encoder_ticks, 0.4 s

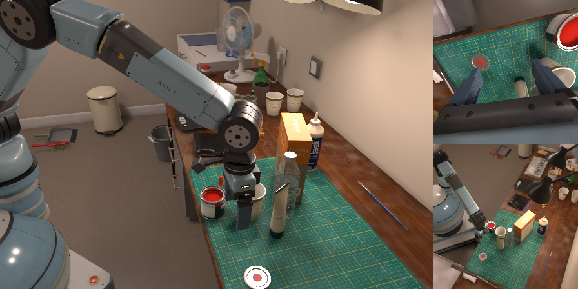R joints 87 43 13 80 -10 58 -26, 300 -751 149, 0 1 -100, 73 69 1, 88. Camera -202 -989 678, 73 43 -53, 50 -86 0
3041,2542,2193,2957,1932,2711,1753,88

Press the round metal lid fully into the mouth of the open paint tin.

3047,2660,2157,2810,1944,2730,1781,88
